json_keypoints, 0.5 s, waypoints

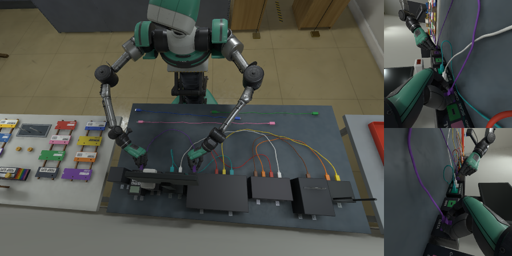R 738 -187 46, 71 4 -70, 1 100 7, 4, tips 15 33 124, 16 58 126, 7 46 62, -11 43 56, -22 42 51. L 732 98 46, 71 -2 -70, 0 100 -3, 3, tips 16 -35 124, 16 -61 126, 7 -45 63, -10 -43 56, -22 -42 51. Base. Camera 908 173 939, -41 -11 -91, -8 99 -8
{"right": {"points": [652.6, -191.3, 130.4, 737.8, -198.4, 45.4, 738.1, -174.6, 47.1], "thumb": [15.4, 33.2, 124.0], "index": [15.7, 58.5, 125.5], "middle": [6.6, 45.7, 62.2], "ring": [-10.6, 43.1, 55.6], "little": [-22.0, 42.3, 50.6]}, "left": {"points": [646.6, 100.9, 130.3, 732.3, 109.6, 45.9, 732.2, 87.1, 46.5], "thumb": [15.9, -35.3, 124.1], "index": [15.7, -60.6, 125.6], "middle": [6.8, -45.2, 62.6], "ring": [-9.9, -43.1, 55.9], "little": [-22.0, -42.3, 51.0]}, "base": [0.0, 0.0, 0.000]}

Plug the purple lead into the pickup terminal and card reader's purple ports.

{"right": {"points": [654.5, -192.1, 130.0, 739.8, -197.6, 45.3, 740.1, -177.6, 46.7], "thumb": [15.3, 49.6, 118.8], "index": [18.5, 41.4, 119.3], "middle": [6.2, 45.0, 63.0], "ring": [-10.8, 43.1, 55.2], "little": [-21.3, 42.0, 50.3]}, "left": {"points": [652.4, 100.6, 130.3, 737.9, 108.0, 45.8, 737.8, 88.0, 46.3], "thumb": [16.7, -52.2, 118.2], "index": [18.5, -42.2, 118.4], "ring": [-10.0, -43.4, 55.9], "little": [-21.7, -42.3, 50.9]}, "base": [0.0, 0.5, -0.001]}
